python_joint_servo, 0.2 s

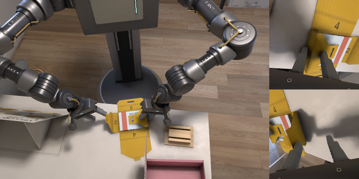R joints 95 38 -110 108 -45 8 -19, 499 -137 46, -1 48 -88, 1 -88 -48, 55. L joints 91 25 -107 100 -49 4 -13, 520 66 27, 1 -43 -90, 2 -90 43, 30. Torso joints 669. Base. Camera 902 29 905, -52 0 -86, 10 99 -5
right.servo_j([1.652, 0.658, -1.928, 1.891, -0.786, 0.146, -0.339])
right.gripper.move(0.055)
left.servo_j([1.591, 0.441, -1.869, 1.753, -0.851, 0.073, -0.233])
left.gripper.move(0.030)
torso.move(0.669)
base.move(0.000, 0.000, 0.000)

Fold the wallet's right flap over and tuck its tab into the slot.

right.servo_j([1.658, 0.610, -1.906, 1.894, -0.797, 0.135, -0.288])
left.servo_j([1.588, 0.439, -1.872, 1.750, -0.854, 0.073, -0.234])
left.gripper.move(0.029)
